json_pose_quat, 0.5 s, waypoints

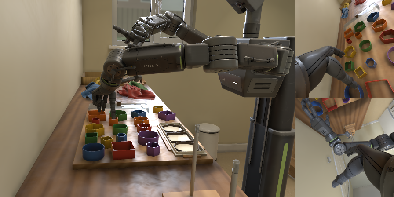R 606 152 398, 76 63 16, -43 67 -61, 81, tips 13 -11 103, 20 89 104, 5 90 105, -8 34 56, -18 32 50. L 655 177 144, 0 0 -100, -42 91 0, 81, tips 13 11 103, 20 -89 104, 5 -90 105, -9 -33 56, -18 -32 50. Base. Camera 653 1009 388, -16 -96 -22, -99 15 4
{"right": {"position": [0.606, 0.152, 0.398], "rotation": [0.761, -0.405, 0.507, 0.011], "gripper": 0.081, "thumb": [0.013, -0.011, 0.103], "index": [0.020, 0.089, 0.104], "middle": [0.005, 0.090, 0.105], "ring": [-0.008, 0.034, 0.056], "little": [-0.018, 0.032, 0.050]}, "left": {"position": [0.655, 0.177, 0.144], "rotation": [0.002, 0.212, -0.977, 0.000], "gripper": 0.081, "thumb": [0.013, 0.011, 0.103], "index": [0.020, -0.089, 0.104], "middle": [0.005, -0.090, 0.105], "ring": [-0.009, -0.033, 0.056], "little": [-0.018, -0.032, 0.050]}, "base": [0.000, 0.000, 0.000]}

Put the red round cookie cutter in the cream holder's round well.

{"right": {"position": [0.736, -0.006, 0.230], "rotation": [0.251, 0.467, 0.847, 0.048], "thumb": [0.013, -0.010, 0.103], "ring": [-0.009, 0.033, 0.056], "little": [-0.018, 0.032, 0.051]}, "left": {"thumb": [0.013, 0.010, 0.103]}}
